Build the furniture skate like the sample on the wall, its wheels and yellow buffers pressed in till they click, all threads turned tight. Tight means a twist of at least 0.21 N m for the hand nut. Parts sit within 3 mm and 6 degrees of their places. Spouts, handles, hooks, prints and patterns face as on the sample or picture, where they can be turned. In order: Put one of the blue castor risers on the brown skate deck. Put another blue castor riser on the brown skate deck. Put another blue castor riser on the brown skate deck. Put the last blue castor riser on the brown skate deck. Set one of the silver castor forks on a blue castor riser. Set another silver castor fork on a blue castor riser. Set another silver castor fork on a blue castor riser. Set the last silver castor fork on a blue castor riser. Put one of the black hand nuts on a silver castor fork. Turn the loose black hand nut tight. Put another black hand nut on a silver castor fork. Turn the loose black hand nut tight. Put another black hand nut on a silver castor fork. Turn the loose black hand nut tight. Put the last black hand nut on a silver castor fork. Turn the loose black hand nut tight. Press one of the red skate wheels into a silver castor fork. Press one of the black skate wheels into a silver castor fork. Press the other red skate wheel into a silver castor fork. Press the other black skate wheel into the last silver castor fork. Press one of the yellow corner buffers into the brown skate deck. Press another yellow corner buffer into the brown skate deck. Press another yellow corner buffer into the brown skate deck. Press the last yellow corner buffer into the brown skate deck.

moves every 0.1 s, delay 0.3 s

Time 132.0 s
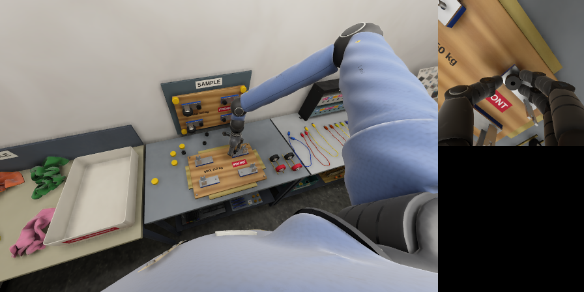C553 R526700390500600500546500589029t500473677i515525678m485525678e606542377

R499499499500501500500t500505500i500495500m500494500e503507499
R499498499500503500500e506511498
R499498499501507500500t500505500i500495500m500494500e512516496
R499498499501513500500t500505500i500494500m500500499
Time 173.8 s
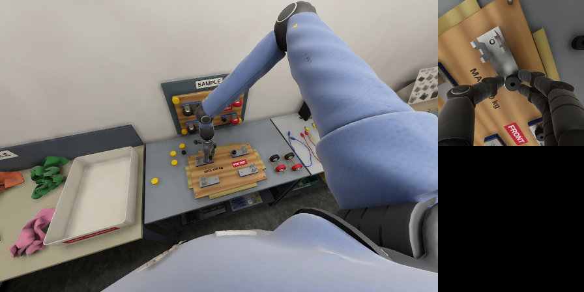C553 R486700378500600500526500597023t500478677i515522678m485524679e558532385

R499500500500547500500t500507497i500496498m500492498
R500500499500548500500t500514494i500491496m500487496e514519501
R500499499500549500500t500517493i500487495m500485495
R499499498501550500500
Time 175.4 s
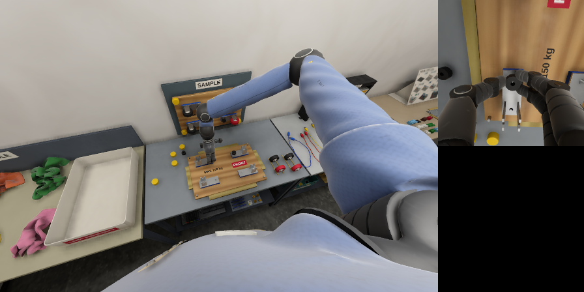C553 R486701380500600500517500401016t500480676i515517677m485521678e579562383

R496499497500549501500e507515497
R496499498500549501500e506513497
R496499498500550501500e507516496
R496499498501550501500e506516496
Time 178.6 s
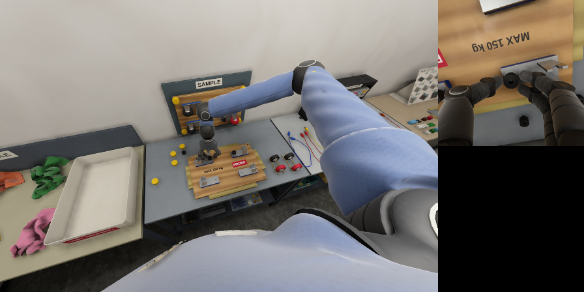C553 R486699379500600500400500493028t500474676i515524678m485525678e584569382

R499499499500456500500
R499499499500455500500
R498498499500453499500
R498498499500452499500
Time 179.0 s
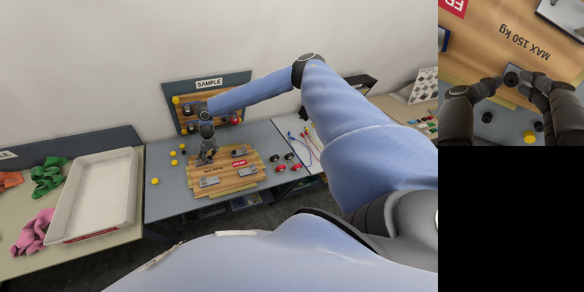C553 R486699379500600500429500429028t500474676i515524678m485525678e582564383

R498499499500451500500m500501500
R498499499500451500500e491485502
R498499499500451500500
R498498499500451499500
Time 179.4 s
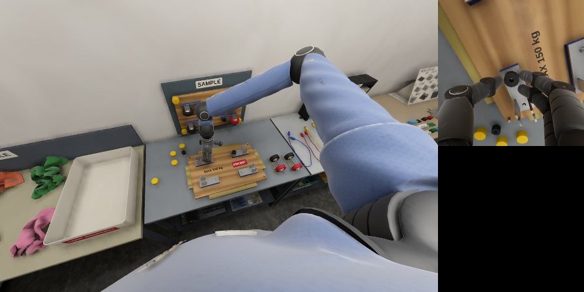C553 R486699379500600500493500400028t500474676i515524678m485525678e579559384

R499498498500451499500e490485502
R498498498500451500500
R499499498500451500500e490484501
R500500498500451500500
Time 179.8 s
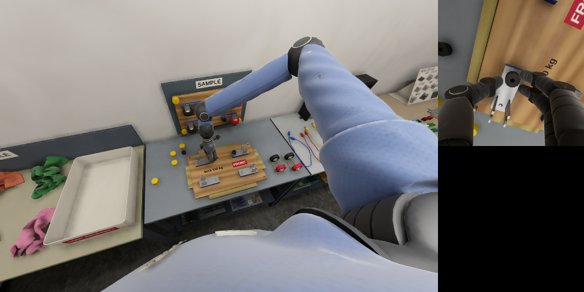C553 R485699379500600500562500422029t500474676i515525678m485525678e575553385

R499499498500451500500
R499500498500451499500e485486500
R499500499500451499500
R499500498500451500500e486484500
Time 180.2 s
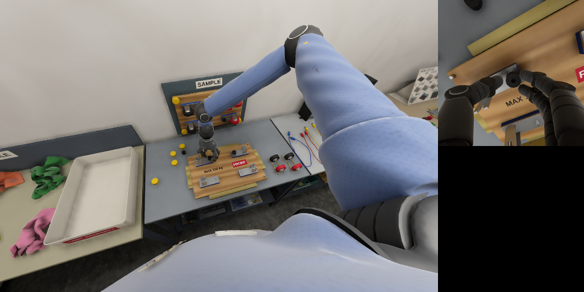C553 R485699379500600500599500485029t500474676i515525678m485525678e570545386

R500499498500451500500
R500501498500451499500
R500502498500451499500m500499500
R500500499500452500500e484484498
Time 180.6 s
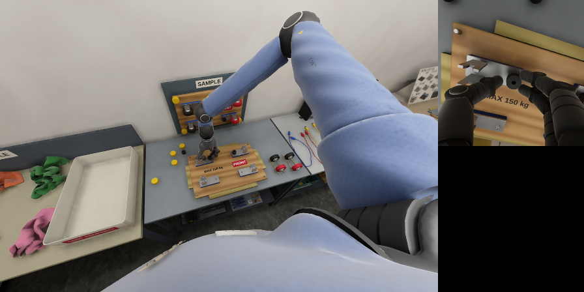C553 R485700378500600500583500555029t500474676i515525678m485526678e563538385

R500500499500466500500
R500498499500485500500
hold
hold
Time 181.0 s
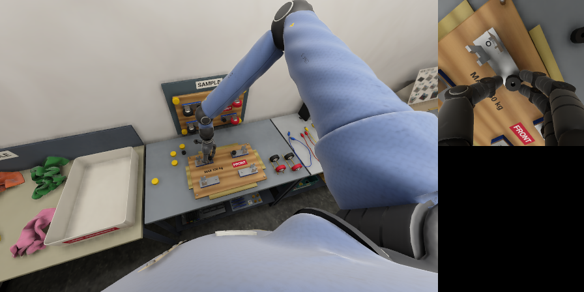C553 R486701378500600500527500596029t500474676i515525678m485525678e556531385

R499499499500502500500t500501500i500499500m500498500e505507501
R499499499500503500500t500505500i500496500m500494500e508511501
R499499498500507500500e508510501
R499499498500513500500t500505500i500496500m500499499
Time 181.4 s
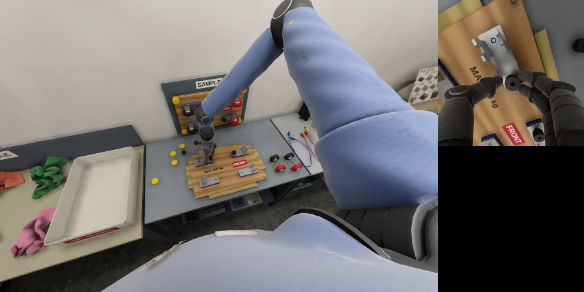C553 R486701378500600500521500598029t500474676i515525678m485525678e554530385

R499499498500524500500t500505500i500496500m500500499
R499499499500535500500t500500501i500496500
R498499500500543500500t500501500i500501500m500498500
R499499500500547500500t500507497i500496498m500493498
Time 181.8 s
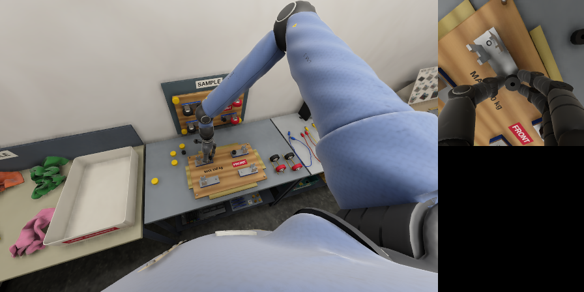C553 R486700378500600500536500593021t500479677i515521678m485524679e557532385

R500499499501549500500t500513494i500491496m500488496e516518501
R499499499501549500500t500517492i500487495m500485495
R499499499500549500500t500516493
R500498498500549501500e514520499
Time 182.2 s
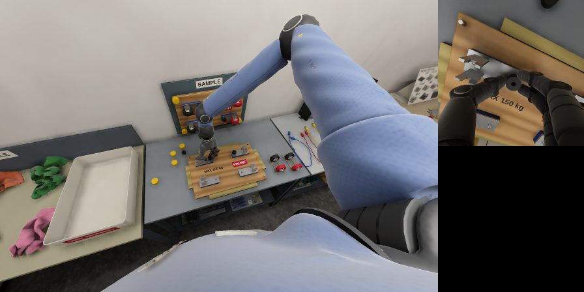C553 R485700379500600500585500552019t500480677i515520678m485523678e564539385

R500498498500549501500
R500498497500549500500
R499499497500549500500e511517499
R499499497500549500500
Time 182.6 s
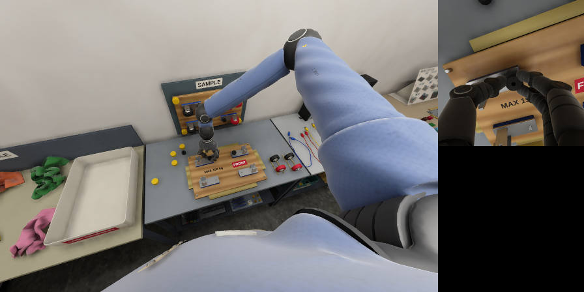C553 R485701379500600500598500481017t500481676i515519677m485522678e570547385

R499498496500549500500
R498499496500549500500
R498499496500549501500e510517497
R498498496501549501500e509515497
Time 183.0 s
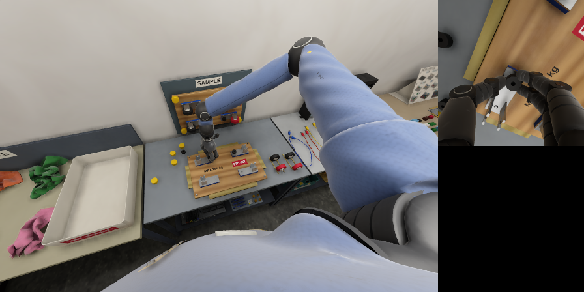C553 R486699380500600500559500419017t500481676i515518677m485521678e575553385

R497499497501549500500e509518497
R497498497500549500500
R497498497500549501500e508515497
R497499497500549501500
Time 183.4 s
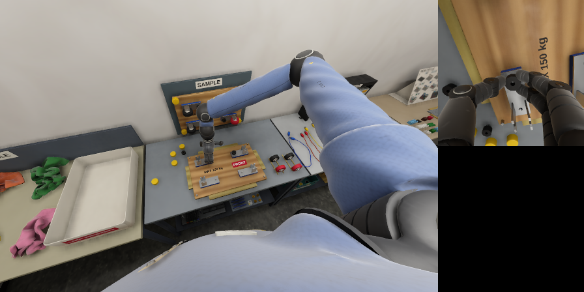C553 R486701379500600500489500401016t500480676i515518677m485520677e579562383

R497498497500549501500
R497498498500549501500e506516496
R496499498500549500500
R496498498501549500500e504513497
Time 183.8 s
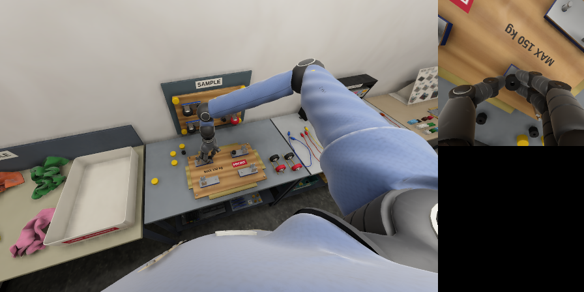C553 R487701379500600500425500434017t500480676i515517677m485520677e583568382

R497498498501549501500i500491497m500490496e504512497
R497499498500549501500
R497498498500549501500
R497498499501549500500e504514496
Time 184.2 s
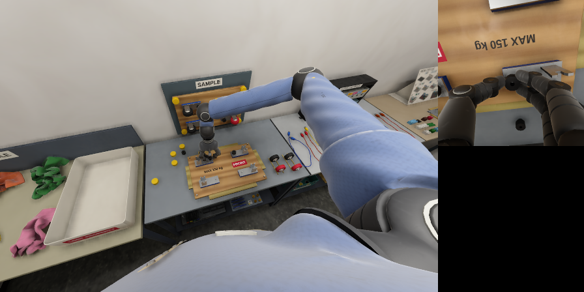C553 R486701379501600500400501502017t500479676i515517677m485520677e585575381

R497499499501549500500
R497499499500550501500e503512496
R497498499500540501500
R498498499501520500500
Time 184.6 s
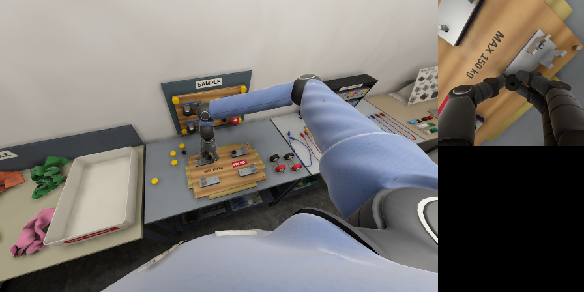C553 R486701378501600500428500569017t500480676i515517677m485520677e587581379

hold
Rt500513496i500493498m500492498
R499498499500500500500t500514495m500491497
R499499499t500508498i500496499m500495499
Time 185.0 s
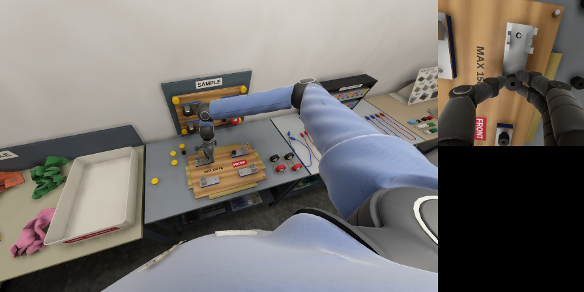C553 R486701378500600500466500594017t500480676i515518677m485521677e588584378

R499500500t500501500i500499500m500499500e499494502
Rt500498500i500501500m500501500e498490503
R499500499500498500500t500498499i500502499m500502499e498489503
R499498499500490500500t500497499i500503499m500503499e498488503
R500497499500479500500i500503500
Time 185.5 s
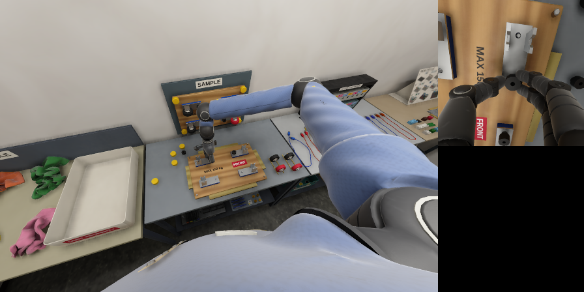C553 R486701378500600500466500594019t500479677i515518677m485521678e588583379

R500497499500467500500m500502500
R501497499500458499500t500499500i500502500m500500501e498488503
R500496500500453499500i500503501m500500501
R499497500500451500500t500499501e496486503
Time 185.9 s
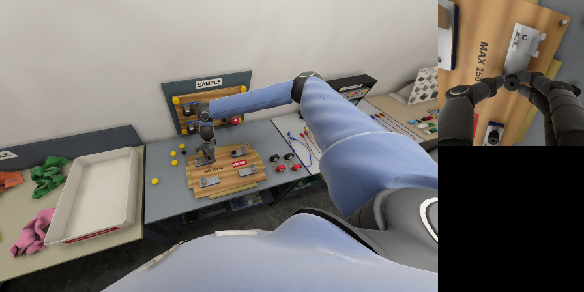C553 R486701378500600500446500584024t500476676i515521677m485524677e587578380

R499497500500451500500
R500497500500451500500e496485503
R500497500500452499500t500499500i500501500
R499497500500454499500
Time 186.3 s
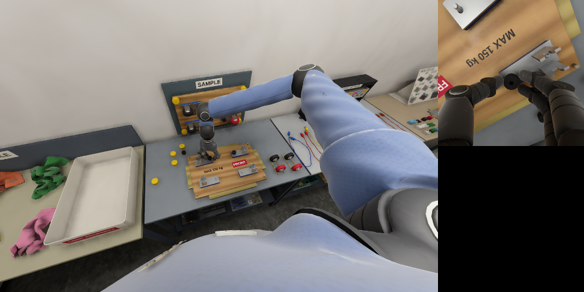C553 R486700379500600500404500529027t500474676i515524678m485525678e585573381

R498497499500456500500
R498498499500455500500
R499499499500453499500
R499498500500452499500
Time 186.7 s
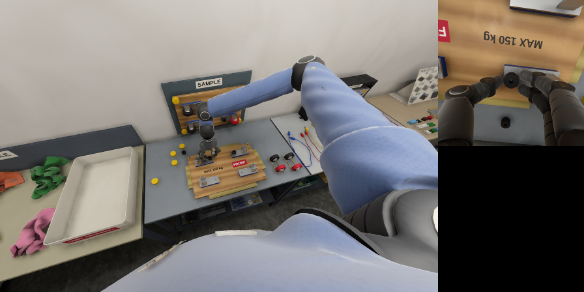C553 R486699379500600500409500459028t500474677i515524678m485525678e582566383

R498498500500451500500m500501500
R498499499500451500500
R499498499500451499500e491486502
R498498499500451499500
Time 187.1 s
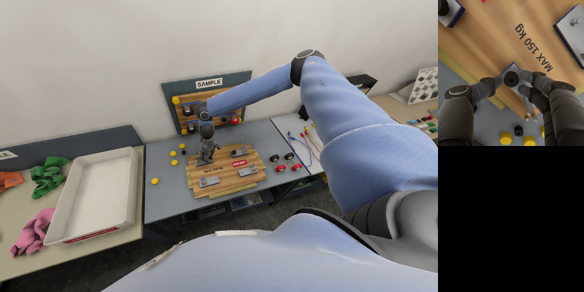C553 R486699379500600500458500409029t500473677i515525678m485524678e580561384

R498499499500451500500e490484502
R498500498500451500500
R499498498500451500500
R499497498500451500500e490484501
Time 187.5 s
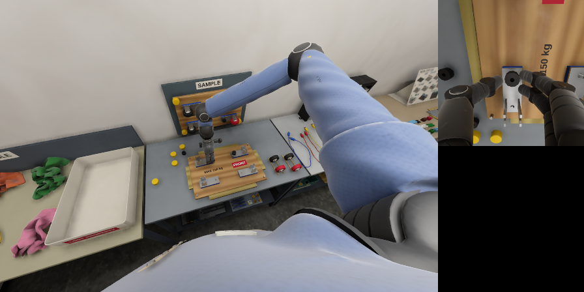C553 R485700379500600500530500405029t500473677i515525678m485525678e576556385

R499499498500451499500
R498499499500451499500
R499500498500452500500e486486500
R500500498500452500500
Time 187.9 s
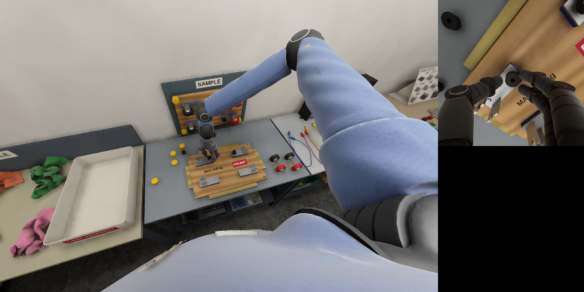C553 R485699379500600500587500450029t500473677i515525678m485525678e572548385

R500500498500451500500
R499500498500451500500e486484500
R500501498500451499500
R499500499500451499500
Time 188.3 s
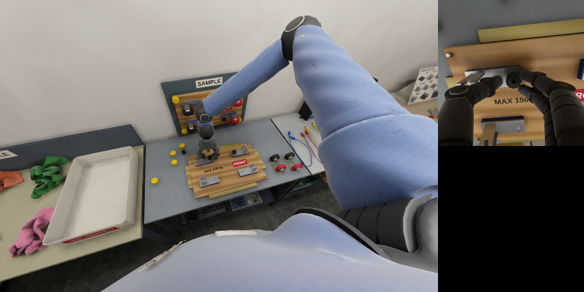C553 R485699379500600500598500521029t500473677i515525678m485525678e566540385

R500501498500450500500
R500500498500451500500e484485498
R501499499500466500500
hold
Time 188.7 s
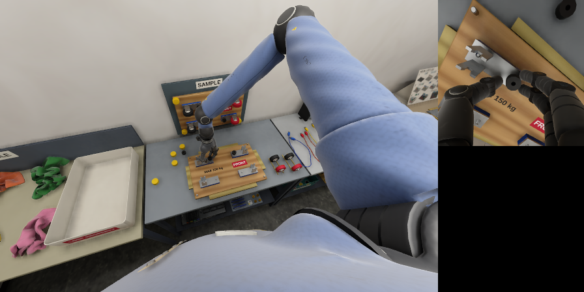C553 R485701378500600500557500582029t500473677i515525678m485526678e558534385

R500499499500498500500
hold
Rt500503500i500498500m500497500
Rt500505500i500495500m500495500
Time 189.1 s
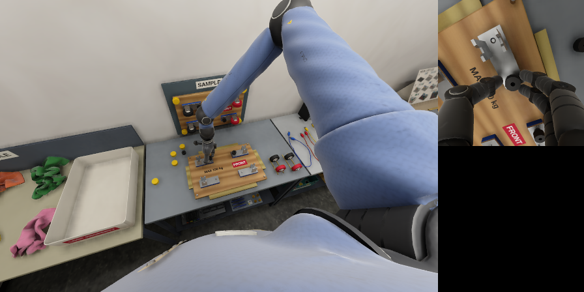C553 R486701378500600500521500598029t500473677i515525678m485526678e554529385

R499498499500502500500t500505500m500495500e507509501
R499498499500506500500t500505500i500495500m500500499e509511501
R499499498500511500500t500505500i500495500m500500499
R498499498500522500500t500500499i500495500
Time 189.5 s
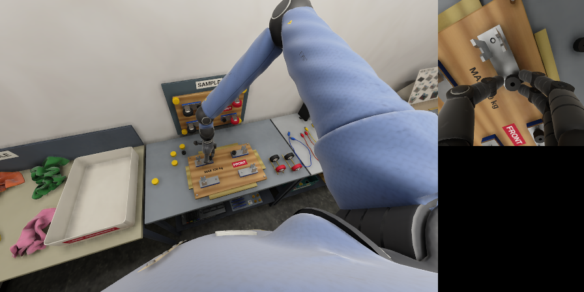C553 R486701378500600500521500598024t500477677i515522678m485524678e554529385

R498499499500533500500t500502499i500499500m500499500
R499499499500542500500t500508497i500495498m500493498
R500499499500548500500t500515494i500491496m500487496
R500500499500550500500t500517493i500488495m500484495e515521501
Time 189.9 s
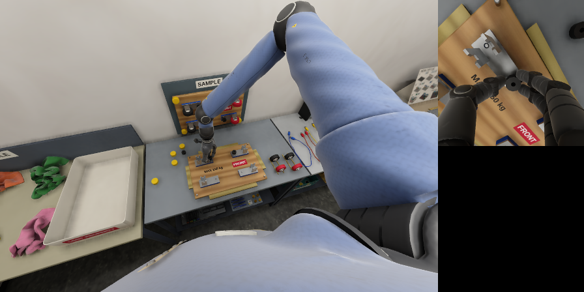C553 R485700378500600500545500589020t500479677i515518678m485525678e557532385

R500499499500550500500
R500499498500550500500
R500499497500549500500
R500499497500549500500
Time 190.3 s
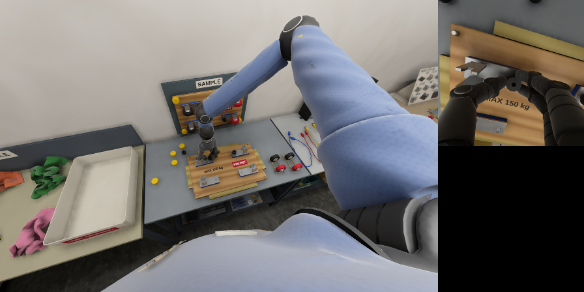C553 R485701379500600500593500538016t500482676i515517678m485524678e564540385

R500499496500549500500e512517500
R500499496500549500500e511515499
R499499495500549500500e512519498
R498499495500549501500e512520498
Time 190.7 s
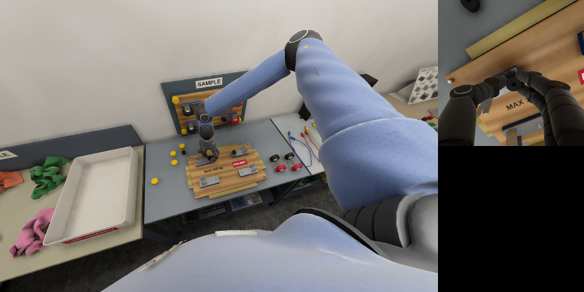C553 R485701380500600500594500465016t500481676i515517677m485523678e571548385

R498499495500549501500e511517498
R498498495500549501500
R497499496500549500500
R496499496500550500500
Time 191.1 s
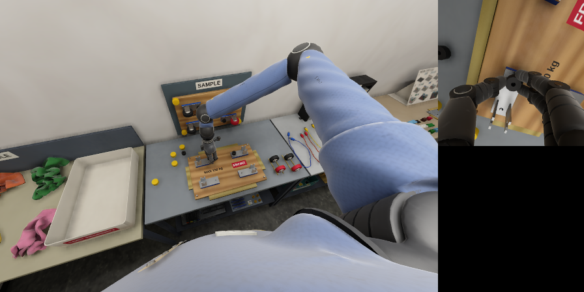C553 R486701380500600500546500411016t500481676i515517677m485522677e576555384

R496499496500550501500t500518493m500488496e507517497
R496499497500549501500e507516497
R496499497500549501500e507515497
R496499497500549501500
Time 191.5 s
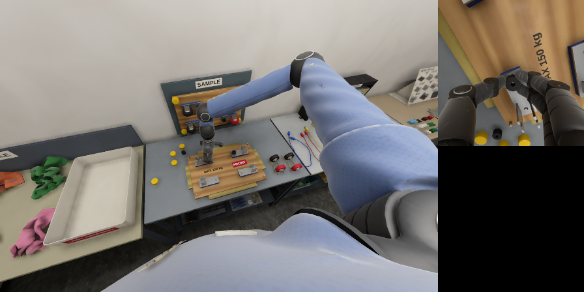C553 R486701379501600500473500404016t500480676i515516677m485521677e580563383

R495499498500549501500
R495499498500549501500e504515497
R496499499500549501500
R496499499500549501500
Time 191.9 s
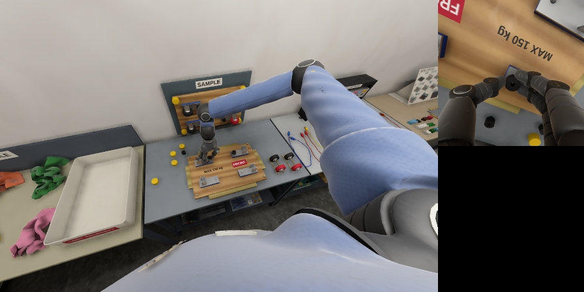C553 R487701379500600500415500447016t500480676i515516677m485522677e583569382

R496499499501550501500
R496499500501550500500e503512497
R497499500500549500500e503511497
R497499500500549501500
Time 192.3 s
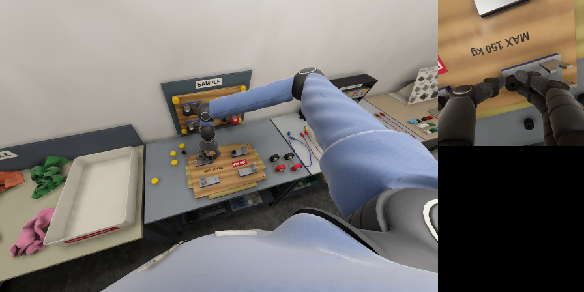C553 R487701378500600500402500518016t500480676i515516677m485522677e586575381

R497499500501549501500
R498499500501541500500e503509497
R499499500501523500500
hold
